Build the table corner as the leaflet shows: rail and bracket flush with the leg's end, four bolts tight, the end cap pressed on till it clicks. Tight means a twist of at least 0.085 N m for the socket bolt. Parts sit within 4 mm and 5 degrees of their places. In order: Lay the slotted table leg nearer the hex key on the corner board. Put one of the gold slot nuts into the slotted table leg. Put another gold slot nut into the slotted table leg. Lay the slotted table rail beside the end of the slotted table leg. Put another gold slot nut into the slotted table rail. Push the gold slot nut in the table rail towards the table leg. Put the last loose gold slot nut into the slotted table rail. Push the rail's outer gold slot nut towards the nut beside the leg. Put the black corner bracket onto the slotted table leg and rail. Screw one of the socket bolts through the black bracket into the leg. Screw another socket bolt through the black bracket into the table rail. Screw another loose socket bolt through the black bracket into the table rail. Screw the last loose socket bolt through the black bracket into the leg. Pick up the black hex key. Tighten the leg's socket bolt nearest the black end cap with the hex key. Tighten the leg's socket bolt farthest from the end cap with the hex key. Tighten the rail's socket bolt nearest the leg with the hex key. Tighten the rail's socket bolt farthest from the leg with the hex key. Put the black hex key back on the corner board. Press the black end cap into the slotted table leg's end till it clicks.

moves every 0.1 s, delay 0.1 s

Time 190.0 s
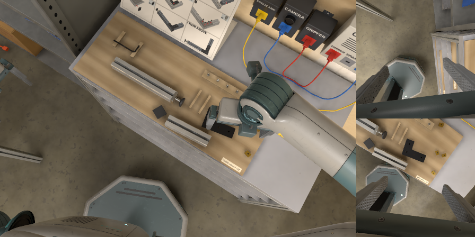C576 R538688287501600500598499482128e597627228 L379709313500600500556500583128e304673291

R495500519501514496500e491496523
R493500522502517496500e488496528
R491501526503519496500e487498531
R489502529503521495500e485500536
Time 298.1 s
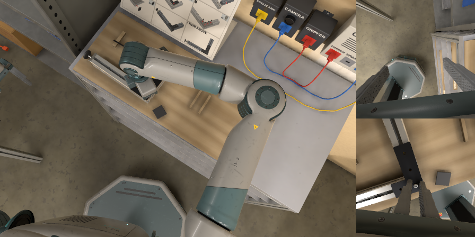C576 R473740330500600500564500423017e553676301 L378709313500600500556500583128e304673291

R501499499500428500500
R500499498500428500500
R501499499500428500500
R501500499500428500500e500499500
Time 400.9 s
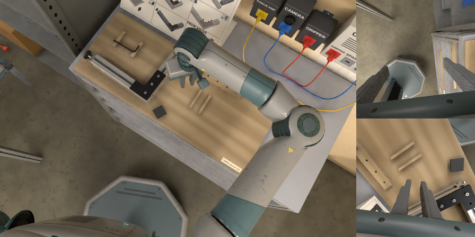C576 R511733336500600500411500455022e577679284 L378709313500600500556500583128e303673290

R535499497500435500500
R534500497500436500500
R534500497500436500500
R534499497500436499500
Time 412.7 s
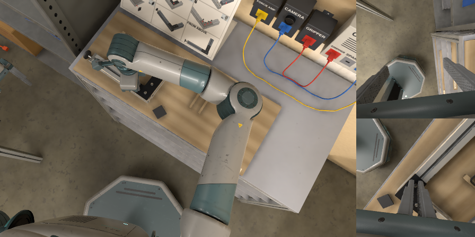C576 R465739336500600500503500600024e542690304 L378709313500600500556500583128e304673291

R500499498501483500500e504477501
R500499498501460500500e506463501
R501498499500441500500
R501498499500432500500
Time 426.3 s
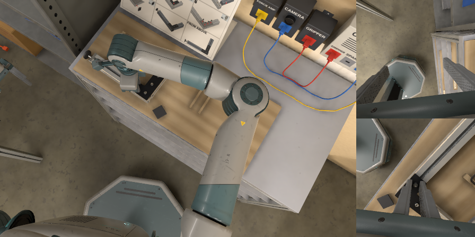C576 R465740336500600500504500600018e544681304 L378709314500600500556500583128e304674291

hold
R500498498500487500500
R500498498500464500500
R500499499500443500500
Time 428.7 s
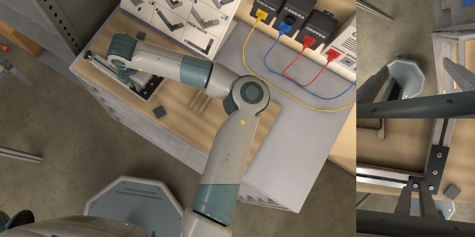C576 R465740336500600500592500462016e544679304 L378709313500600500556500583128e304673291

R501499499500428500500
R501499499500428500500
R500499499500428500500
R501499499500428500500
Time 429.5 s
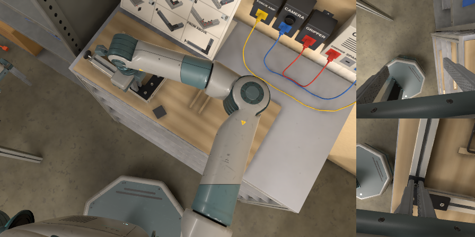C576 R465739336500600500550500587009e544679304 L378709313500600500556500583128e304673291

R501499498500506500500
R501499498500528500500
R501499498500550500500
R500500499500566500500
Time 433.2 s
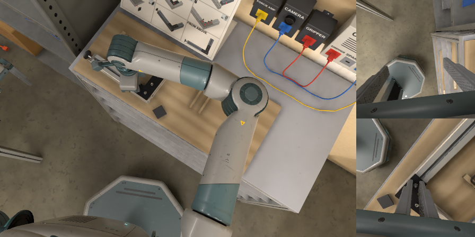C576 R465740336500600500503500600016e544682304 L378709313500600500556500583128e303673290

R501499499500500500500
R501499499501489500500
R501499499501467500500
R501499499500446500500
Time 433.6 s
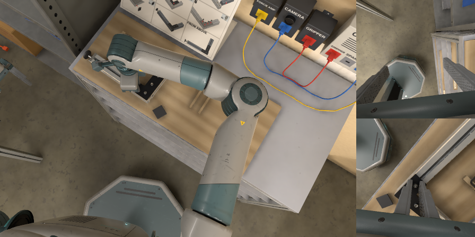C576 R465740336500600500490500599016e544682304 L378709313500600500556500583128e303673290

R501499499500433500500
R501499499500429500500
R501499498500428500500
R501499498500428500500
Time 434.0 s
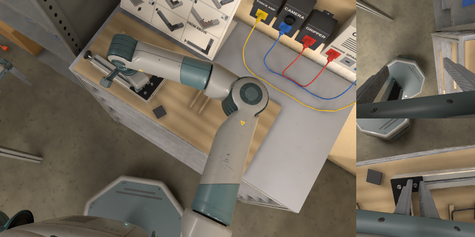C576 R465740336500600500421500562016e544681304 L378709314500600500556500583128e303673290

R501499498500428500500
R501499499500428501500
R501499499500428501500
R501499499500428500500
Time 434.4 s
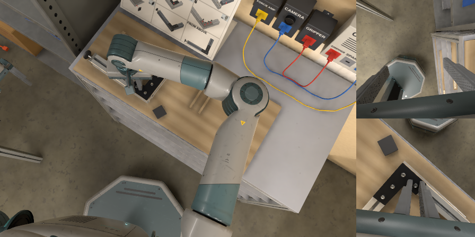C576 R465740336500600500402500481016e544681304 L378709313500600500556500583128e304673290

R500499499500428500500
R500499499500428500500
R500499499500428500500
R501499499500428501500
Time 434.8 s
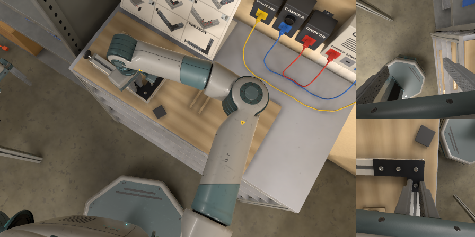C576 R465740336500600500449500414016e544680304 L378709314500600500556500583128e303673290

R501499499500428501500
R501499499500428500500
R501499499500428500500
R501498499500428500500
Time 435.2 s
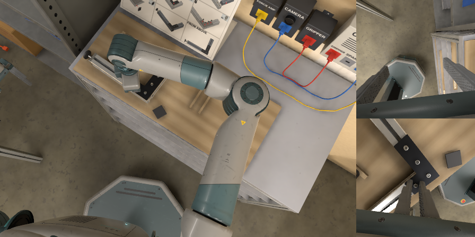C576 R465740336500600500531500405016e544680304 L378709313500600500556500583128e303673290

R501498499500428500500
R501499499500428500500
R501499499500428500500
R501499499500428500500
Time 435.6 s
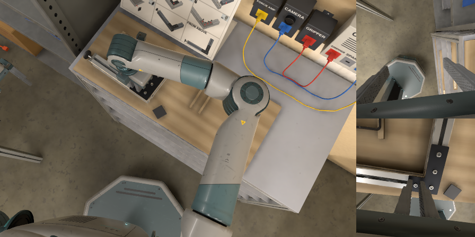C576 R465740336500600500592500461016e544679304 L378709313500600500556500583128e303673290

R500499499500428500500
R501499499500428500500
R501499499500428500500
R501499499500429500500
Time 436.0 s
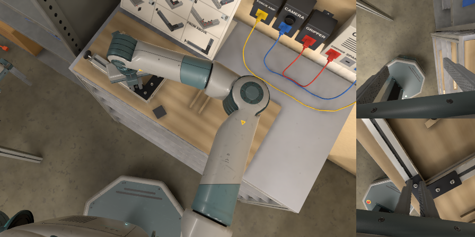C576 R465740336500600500590500544016e544679304 L378709314500600500556500583128e303673290

R501499499500434500484
R501499499500454500500
R501500499
hold
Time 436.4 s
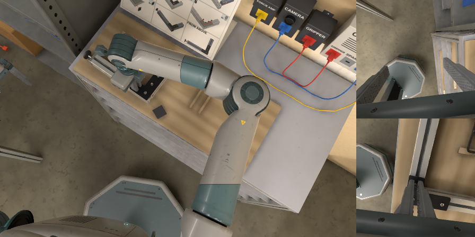C576 R465739336500600500549500587008e544679304 L378709313500600500556500583128e303673290

R501500498500504500500
R501500498500526500500
R501500499500548500500
R501500499500564500500
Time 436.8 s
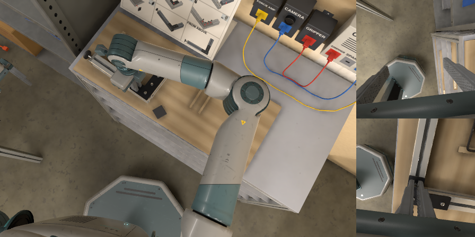C576 R465739336500600500561500579008e544679304 L378709313500600500556500583128e303673290

R500500499500570500500
R500500499500572500500
R500500499500572500500
R500500499500572500500
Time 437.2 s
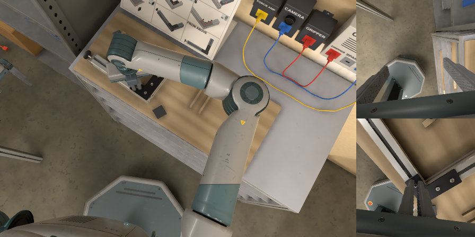C576 R465740336501600500600499499008e544680304 L378709313500600500556500583128e304673290

R500500499500572500500e500500500
R500500499501572500500
R500500499501572500500
R500500499501572500500
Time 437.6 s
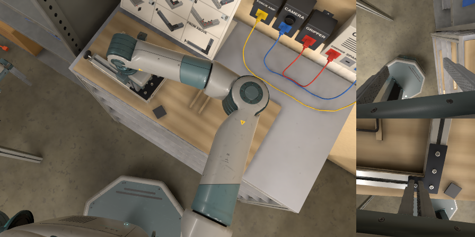C576 R465740336501600500565499424008e544679304 L378709313500600500556500583128e304673290

R500500499500572501500
R500500499500572501500
R500500498500571501500
R500500498501571500500
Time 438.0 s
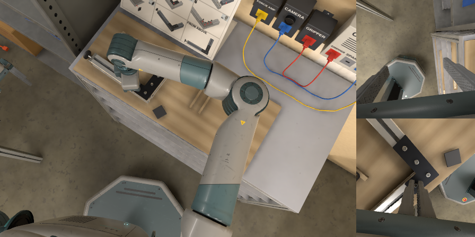C576 R465740336500600499486499401008e544680304 L378709313500600500556500583128e304673290

R500500498501572500500
R500500499500572500500e500500500
R500500499500572501500
R500500499500572501500
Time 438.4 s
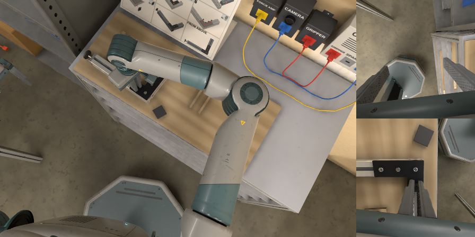C576 R465740336500600500416500445008e544680304 L378709313500600500556500583128e303673290

R501500499500572500500
R501500498500572500500
R501500498500572500500
R501500498500572500500
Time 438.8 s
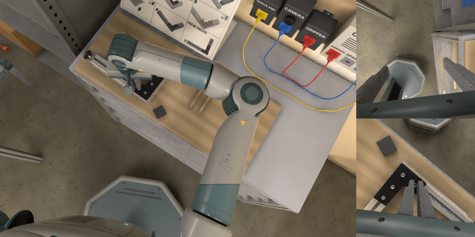C576 R465740336500600500404500527008e544681304 L378709314500600500556500583128e303673290

R500500499500572500500
R500500499500572500500
R500500499500572500500e498500501
R500500499500570500500
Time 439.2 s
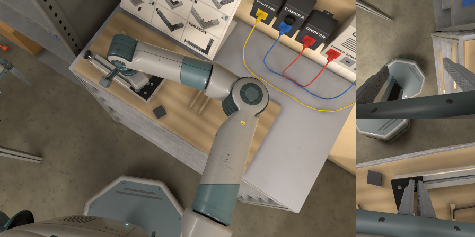C576 R465740336500600500457500590008e544681304 L378709313500600500556500583128e304673290

R501500499500552500500
R501500499500530500500
hold
hold
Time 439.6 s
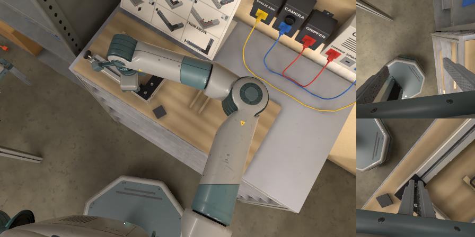C576 R465740336500600500502500600008e544681304 L378709314500600500556500583128e304673291

hold
hold
R500500499500499500515
hold
hold
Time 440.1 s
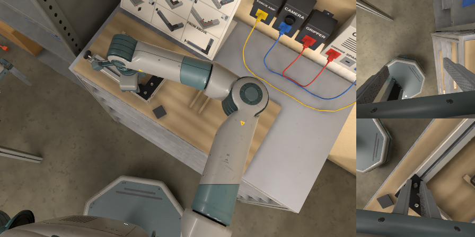C576 R465740336500600500502500600023e544681304 L378709314500600500556500583128e304674291

R501499498
R501497498
R501492498
R501486499
R501480499500499500500
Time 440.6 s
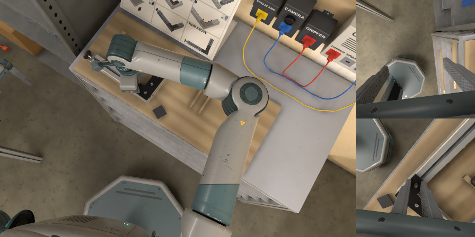C576 R465739336500600500502500600023e544680304 L378709313500600500556500583128e304673291

R502478499499495500500
R505479499498485500500
R510481499497471500500
R515483499495455499500
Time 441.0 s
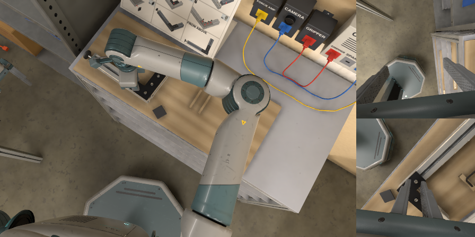C576 R466732336500600499492501600023e544676304 L378709313500600500556500583128e304673291

R519484498494443498500
R521485498493436496500
R521484498494432494500e498473499 L502499500
R521484498496430493500e499452496 L506501504e504494504
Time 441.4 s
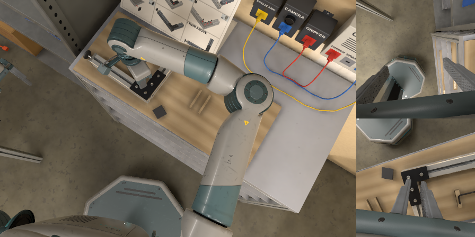C576 R472727335506600493433509574023e544672304 L378709314500600500556500583128e304673291

R522483498497429492500e502444493 L513503510501500501500e510488509
R523484498498429492500e506448489 L524506520502500502500e519481520
R524484498499429492500e511460487 L535508531503500503500e530477530
R525484499501429492500e520473485 L545511541503499504500e540473538
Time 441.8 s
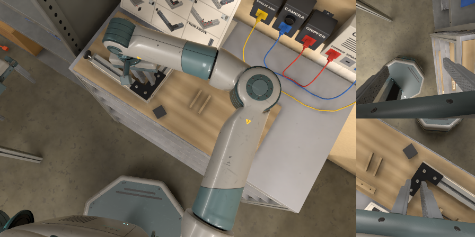C576 R479721335519598501402519499023e546654301 L383710318499600501556500583128e309668296

R524484499503429492500e529485483 L550513546504499504500e548478542
R523484498505429493500e539494479 L552514548504499505500e555488545
R522484498507429494500e548500474 L553514549504500504460e558497543
R521484498507431496500e555505468 L551513547504500504460
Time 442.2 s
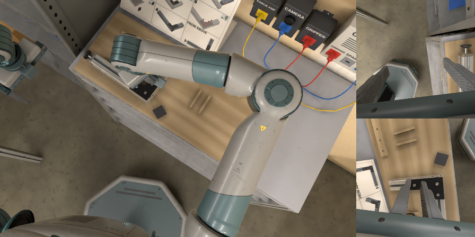C576 R487716335518596521437528428023e558650294 L400715334493600503555501583127e327662311

R520485498507434497500e559511463 L550513546504500504460e558495534
R519486498507438499500e558516460 L547513542504500504460e555489527
R518487498507442500500e556521458 L544512541504500504460
R518488498506445502500e550523458 L541510538504500503460
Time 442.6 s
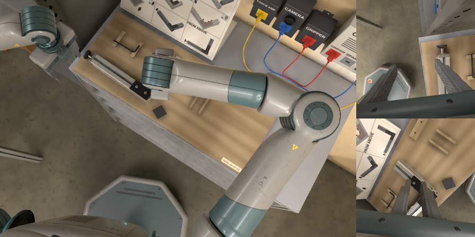C576 R494712335498593537505537407023e577654280 L416720349488599506555501583088e346659321

R516488499506448502500e543523461 L538510536504500503500
R515489499505450503500 L536510534504500502460
R514489499505452504500 L536510534503500503472
R513489499504453504500e519532483 L538511535503499503500
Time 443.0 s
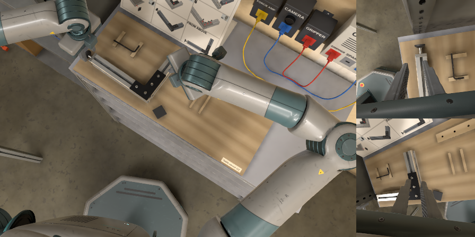C576 R499708334473590534556543429023e591661268 L430724362484598510555501584020e362660326

R513489499504454505500e509541495 L540512537503500503500
R511491499503460504500e502538503 L539519537504500503500
R509493499502469503500 L536528535504500503500
R504495499501482502500 L527535526
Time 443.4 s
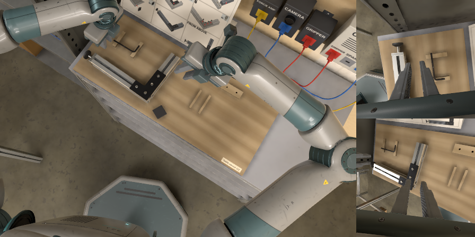C576 R504705334455587518581549467023e593673266 L443729374480597512554501584020e382663330

R500497498 L517539516
L507534507
L502526502
L500515500
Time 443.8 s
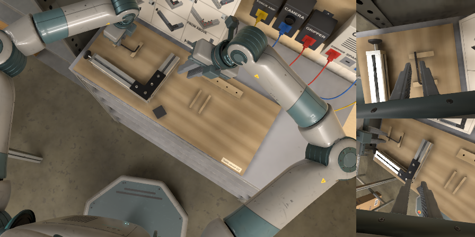C576 R505704334452586514583550476023e593673267 L449741380478597514554500584020e389670330

hold
hold
hold
hold
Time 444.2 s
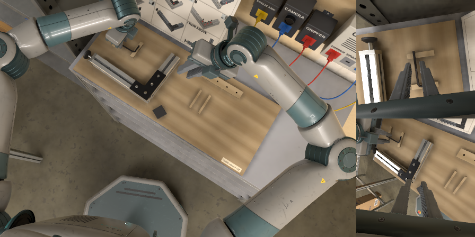C576 R505704334452587514583550476023e593673266 L450744380479597514554500584020e389671330

hold
hold
R497499499 L498499499
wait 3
R498499499
hold
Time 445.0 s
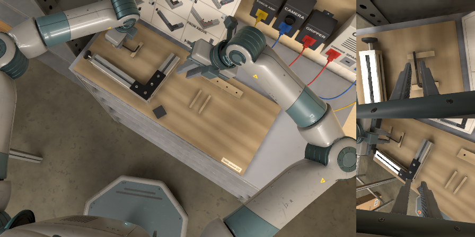C576 R504704334452587514583550476023e593673267 L449744380479597514554500584020e388671330

hold
L499504499
L499510499
L499514499
L499514499
L499509499
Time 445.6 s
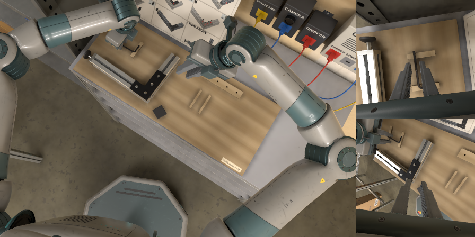C576 R504704334452587514583550476023e592673267 L449747380479597514554500584020e389673330

hold
L499501499
L499500499500500500480
hold
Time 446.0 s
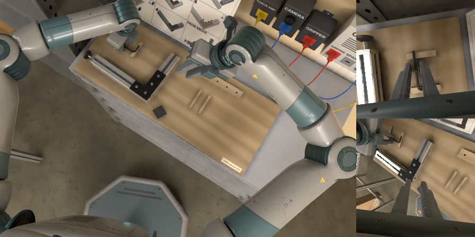C576 R504704334452587514583550476023e592673267 L449749380479597514554500584020e389674330

hold
hold
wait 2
L499491499
L500483498
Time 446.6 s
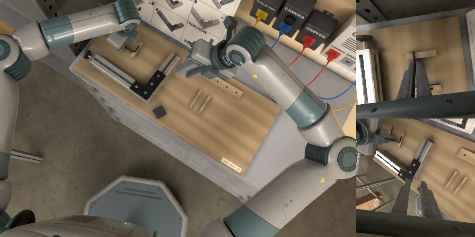C576 R504704334452587514583550476023e592673267 L449749380478597514554500584004e389674330

L504469494498499498500
L510462488496498494500
L521462478492496488500
L532469467489494481500
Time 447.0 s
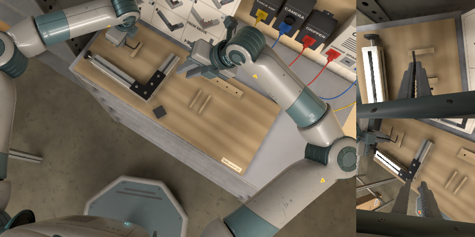C576 R504704334452586514583550476023e592673267 L453738377484598510553500585004e388669330

L541477458486492476500
L546481453485491472500
L549483451485490470500
L550483450486490469500
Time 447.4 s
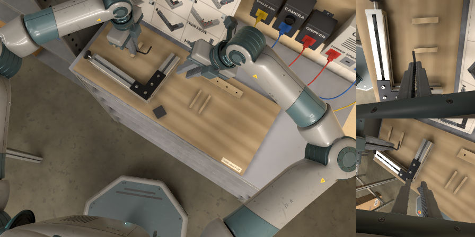C576 R504704334452586514583550476023e592673267 L468731362513599494544500590004e382672330

L551483450486490468500
L550483450487491468500
L548484451488491469500
L544484455490492471500
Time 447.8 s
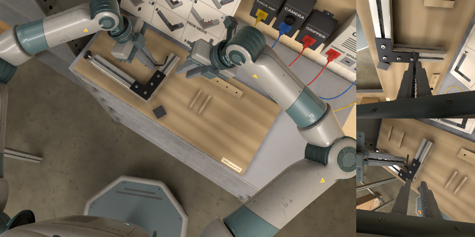C576 R504704334452586514583550476023e592673267 L485726345548586484533500594004e373683329

L535487464492493476500
L525491475494496482500
L513495486
L505497494499499495500
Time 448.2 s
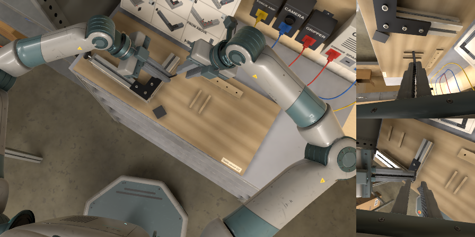C576 R504704334452587514583550476023e592673267 L495723336567572481527500596004e369693328

hold
hold
hold
R496504500
R492511501
